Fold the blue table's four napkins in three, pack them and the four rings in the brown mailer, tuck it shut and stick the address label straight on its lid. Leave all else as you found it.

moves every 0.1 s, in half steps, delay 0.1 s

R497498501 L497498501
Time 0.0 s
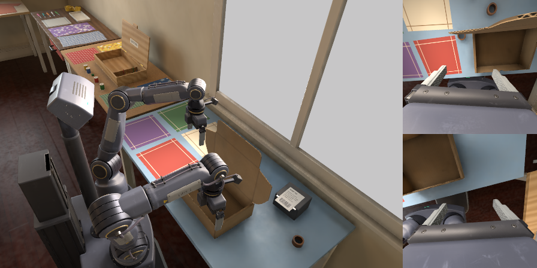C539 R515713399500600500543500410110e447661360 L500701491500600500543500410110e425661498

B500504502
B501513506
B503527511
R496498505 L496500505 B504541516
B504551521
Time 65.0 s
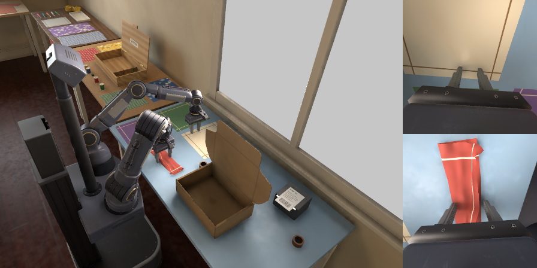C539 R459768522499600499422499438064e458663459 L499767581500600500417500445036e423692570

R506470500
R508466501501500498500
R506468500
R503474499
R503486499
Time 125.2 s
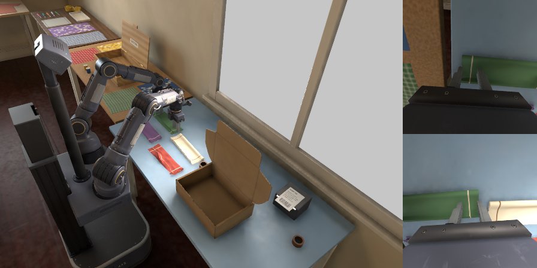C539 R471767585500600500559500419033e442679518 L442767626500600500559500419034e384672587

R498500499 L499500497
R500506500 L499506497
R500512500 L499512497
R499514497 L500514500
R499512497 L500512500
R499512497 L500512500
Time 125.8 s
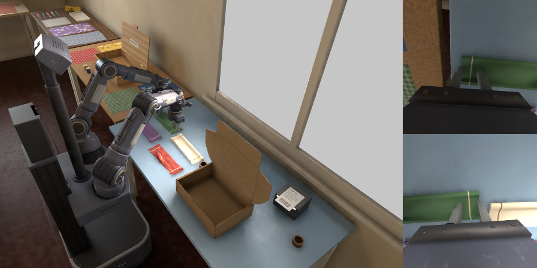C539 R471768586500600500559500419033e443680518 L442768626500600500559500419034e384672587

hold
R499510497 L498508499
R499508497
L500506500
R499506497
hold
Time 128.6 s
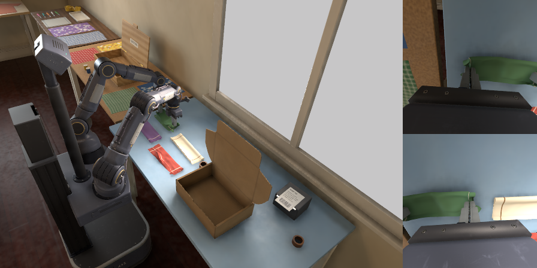C539 R468761589500600500558500419002e440679519 L444761622500600500558500419002e383670585

R487458490 L488458488
R481458488 L482456486
R478456484 L478456484
R477458484 L477458482
R475458481 L475458481
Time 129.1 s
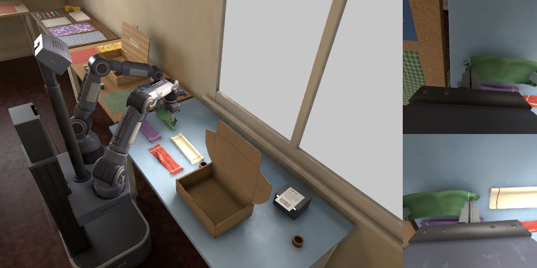C539 R464751587500600500559500419002e437674515 L441751619500600500558500419002e376666582

R475460481 L475458481
R475460483 L475462481
R477466484 L477466484
R480470485 L480470485
R484476487 L486476488
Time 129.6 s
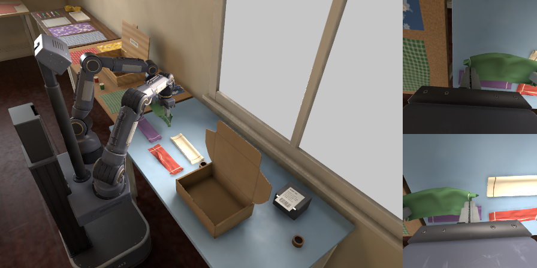C539 R458741583500600500558500419002e434669509 L435741615500600500558500419002e367662580

R489482491 L489482491
R493490495 L493490495
L497496497
hold
hold
hold
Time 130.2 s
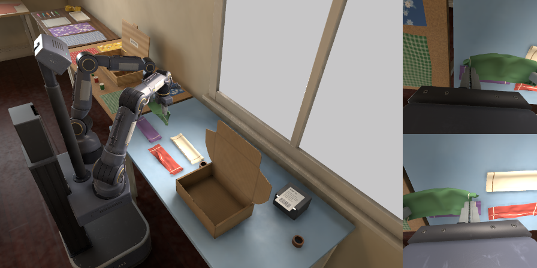C539 R456737581500600500558500419002e432668507 L432737613500600500558500419002e364661579

hold
B500495500
B501484500
B502469500
B502456500
B502445500
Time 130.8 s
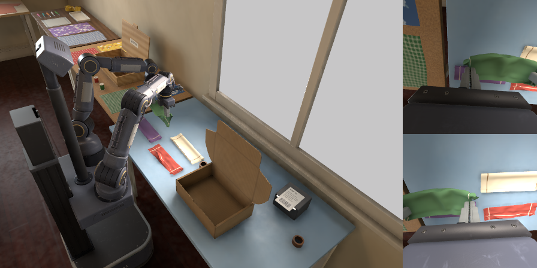C539 R461737575500600499558499419002e436668502 L437737607500600500558500419002e368661574

B503438500
B503437500
B503438499
B503442499
B503450500
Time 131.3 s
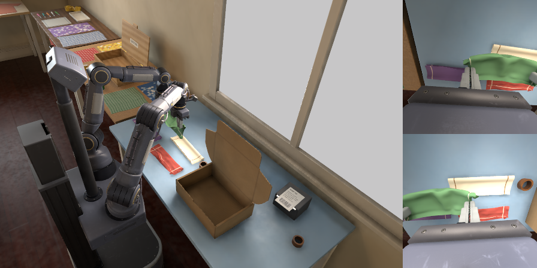C539 R481737550500600500558500419002e455668478 L457737582500600500558500419002e387661550

B502463500
B501477500
hold
hold
hold
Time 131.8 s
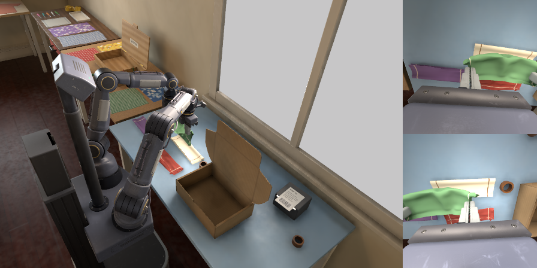C539 R489737539500600500558500419002e465668465 L466737572500600500558500419002e397661537

hold
hold
hold
hold
R490490483 L492490484
R482480466 L482480466
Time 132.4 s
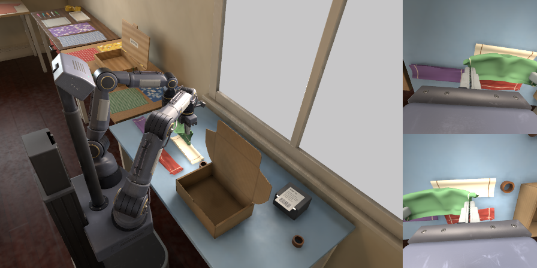C539 R489737539500600500558500419002e465668465 L466737572500600500558500419002e397661537

R473470450 L473470450
R473468441 L473466441
R473466435 L475466435
R478470434 L478468434
R487476438 L487476438
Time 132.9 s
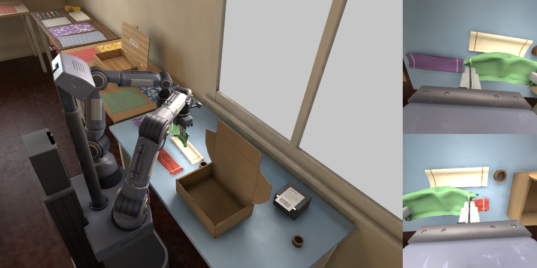C539 R484730527500600500558500419002e462662452 L460730560500600500558500419002e387658534

R497482440 L497482440
R510488439 L508490438
R518492436 L516492435
R522492431 L524494432
R526492427 L528492427
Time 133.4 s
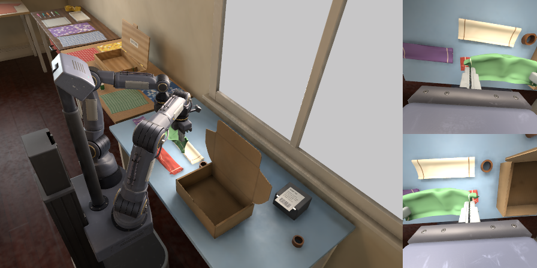C539 R484726511500600500558500419002e460659437 L460726544500600500558500419002e384657532

R532494423 L532492423
R538496420 L536494420
R541496417 L541496417
R540496419 L542498420
R543496418 L543498418
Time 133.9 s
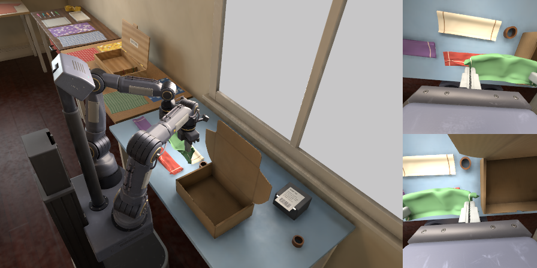C539 R493725492500600500558500419002e459659422 L469725524499600500558501419002e392657526

R543496418 L543496418
R542498425 L542498425
R541498428 L543498429501500498500
R543500429501500498500 L543500429502500496500e543512455
R546498426502500494500 L546500426502500494500e542514451
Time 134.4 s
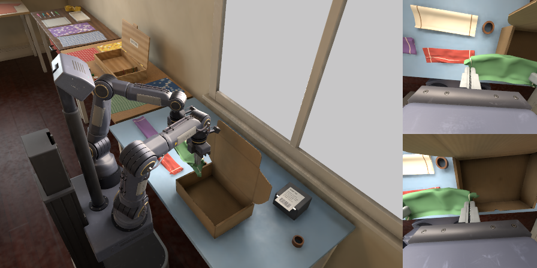C539 R504725472500600500558500419002e455660411 L481725504499600501558501419002e404659518

R549500425505500493500 L549502425503500493500
R548502427505500493500 L548502427504500491500
R548502427506500492500 L547502429506500492500
R546502432504500491500 L544502432505500493500
R542502437503500493500 L542504437502500494500
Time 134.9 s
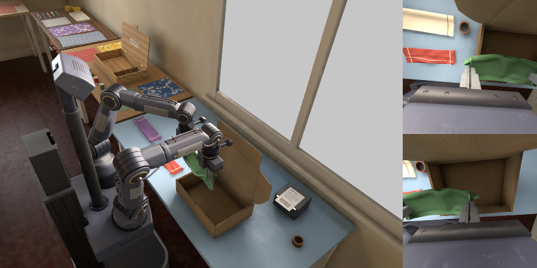C539 R517726453505600504559501419002e451661404 L494725485505600504558501419002e416664505

R539506443 L539510443502500494500
R534522451502500496500 L534524451
R529540456 L529540456
R521558465 L524556464
R516568477 L516568477
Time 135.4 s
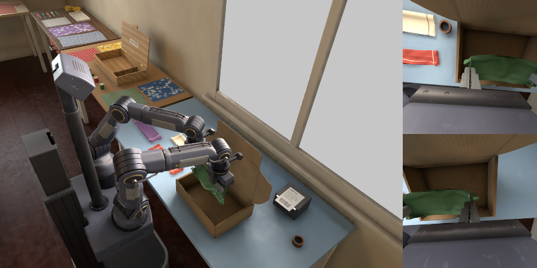C539 R528732437508599507559501419002e452660406 L505732470508599507559501419002e428674494

R511566489 L510566491
R506554500 L506556502
R504542506 L504542506
R504530506 L504532506
R501516503 L503516503
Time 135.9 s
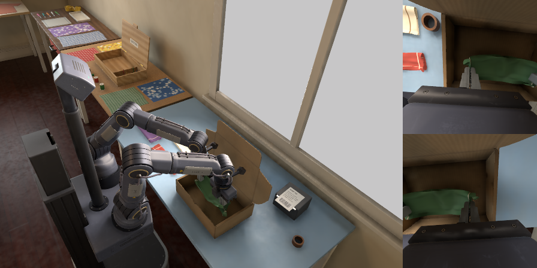C539 R531747436508599506559500419002e457660411 L508747469508599506559500419002e431677492

R499504502
L497498501
hold
hold
hold
